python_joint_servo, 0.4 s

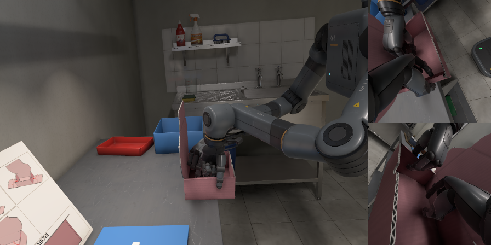R joints 16 30 -39 98 54 -35 -35, 566 -30 27, 30 24 -92, 40 84 36, 15, tips 17 25 123, 25 69 125, 6 44 75, -13 40 66. L joints 31 36 -50 106 47 -79 -15, 498 85 49, -3 37 -93, -29 88 36, 5, tips 17 -33 122, 25 -63 123, 6 -45 66, -13 -42 58. Torso joints 771. Base. Camera 475 931 469, 13 -96 -25, -99 -11 -7
right.servo_j([0.286, 0.528, -0.679, 1.705, 0.945, -0.603, -0.605])
right.gripper.move(0.015)
right.move_thumb(0.017, 0.025, 0.123)
right.move_index(0.025, 0.069, 0.125)
right.move_middle(0.006, 0.044, 0.075)
right.move_ring(-0.013, 0.040, 0.066)
left.servo_j([0.548, 0.627, -0.880, 1.842, 0.815, -1.372, -0.267])
left.gripper.move(0.005)
left.move_thumb(0.017, -0.033, 0.122)
left.move_index(0.025, -0.063, 0.123)
left.move_middle(0.006, -0.045, 0.066)
left.move_ring(-0.013, -0.042, 0.058)
torso.move(0.771)
base.move(0.000, 0.000, 0.000)

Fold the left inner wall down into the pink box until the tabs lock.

right.servo_j([0.288, 0.528, -0.689, 1.669, 0.982, -0.588, -0.637])
right.gripper.move(0.038)
right.move_thumb(0.020, 0.001, 0.124)
left.servo_j([0.560, 0.618, -0.885, 1.823, 0.810, -1.381, -0.260])
left.gripper.move(0.000)
left.move_thumb(0.020, -0.061, 0.110)
left.move_index(0.023, -0.038, 0.113)
left.move_middle(0.006, -0.045, 0.064)
left.move_ring(-0.013, -0.043, 0.058)
torso.move(0.770)
